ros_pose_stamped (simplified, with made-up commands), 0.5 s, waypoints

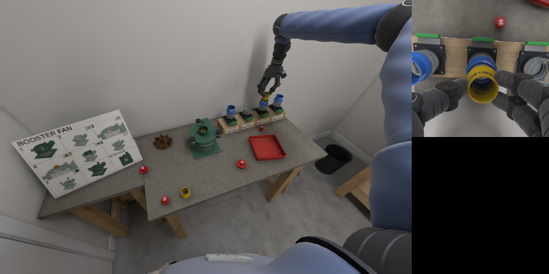R 931 -533 1023, 0 0 -100, -20 98 0, 28, tips 0 -25 175, 15 26 177, -15 25 178. Base. Camera 137 -20 1536, 68 -11 -73, -16 -99 0
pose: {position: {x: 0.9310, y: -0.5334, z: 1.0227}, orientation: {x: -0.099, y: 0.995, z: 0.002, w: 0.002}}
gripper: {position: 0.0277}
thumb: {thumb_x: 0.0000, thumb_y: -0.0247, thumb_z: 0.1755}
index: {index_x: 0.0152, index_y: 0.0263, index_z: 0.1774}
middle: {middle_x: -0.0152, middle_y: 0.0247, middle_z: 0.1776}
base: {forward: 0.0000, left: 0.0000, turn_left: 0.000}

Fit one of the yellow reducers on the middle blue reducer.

pose: {position: {x: 0.9303, y: -0.5329, z: 1.0110}, orientation: {x: -0.099, y: 0.995, z: 0.002, w: 0.002}}
gripper: {position: 0.0128}
thumb: {thumb_x: 0.0000, thumb_y: -0.0078, thumb_z: 0.1695}
index: {index_x: 0.0152, index_y: 0.0123, index_z: 0.1733}
middle: {middle_x: -0.0152, middle_y: 0.0101, middle_z: 0.1728}
base: {forward: 0.0002, left: 0.0006, turn_left: -0.001}
